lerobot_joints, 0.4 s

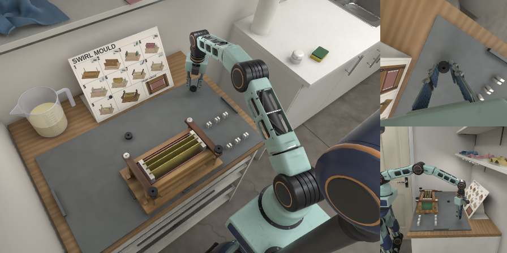R joints 15 67 4 46 -4 66 33, 693 -161 62, 1 0 -100, -71 -71 -1, 30. Torso joints 447. Base. Camera 0 470 1052, 42 -39 -82, -60 -80 8
{"j1.pos": 15.3, "j2.pos": 67.2, "j3.pos": 4.0, "j4.pos": 46.3, "j5.pos": -3.9, "j6.pos": 66.2, "j7.pos": 32.8, "grip.pos": 22, "t1.pos": 447.2, "forward.pos": 0.0, "left.pos": 0.0, "turn_left.pos": 0.0}

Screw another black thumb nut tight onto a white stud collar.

{"j1.pos": 16.7, "j2.pos": 51.0, "j3.pos": 10.6, "j4.pos": 68.6, "j5.pos": -9.1, "j6.pos": 60.9, "j7.pos": 15.6, "grip.pos": 0, "t1.pos": 446.8, "forward.pos": 0.0, "left.pos": 0.0, "turn_left.pos": 0.0}
